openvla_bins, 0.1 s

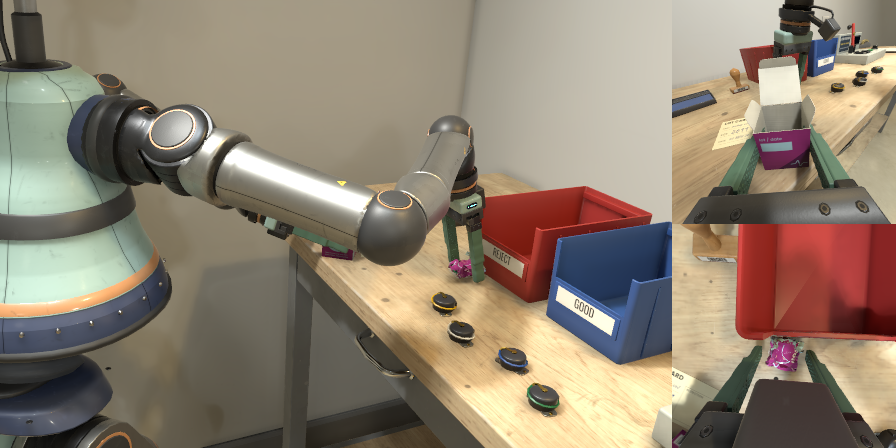R 216 68 1119, 19 87 46, 38 37 -85, 64. L 17 26 1168, 93 37 -7, -21 36 -91, 55. Camera 480, 6 -93 -37

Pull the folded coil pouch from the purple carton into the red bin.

128 129 128 128 128 128 203 128 128 128 128 128 128 167
